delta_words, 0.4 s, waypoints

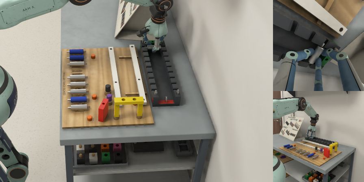R 135 1046 1600, -3 98 21, -14 -22 97, 21, tips 0 -22 146, 14 9 145, -15 8 144. Base. Camera 1951, 4 63 78, 100 -6 0

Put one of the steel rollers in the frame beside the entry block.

R right 0 close 3t500501499i500499500m500500500 B500500500
